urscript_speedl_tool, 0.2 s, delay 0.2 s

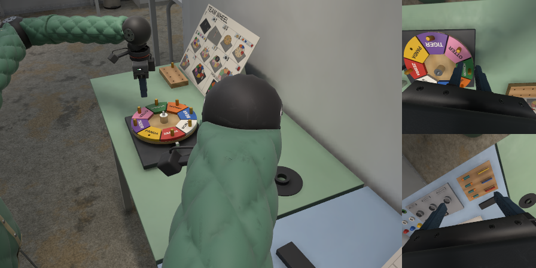R 43 419 316, 0 100 0, -15 0 99, 110. L -198 587 1026, 0 100 -1, -13 1 99, 28. Base. Camera 706, 0 60 80, 100 1 0

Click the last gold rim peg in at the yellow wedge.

speedl(in_tool([0.000, -0.002, 0.000, 0.00, 0.00, 0.00]), a=5) # right
rq_move(0) # right
speedl(in_tool([-0.090, 0.270, 0.017, 0.00, 0.00, 0.00]), a=5) # left
rq_move(190) # left
set_base([0.000, 0.000, 0.00])
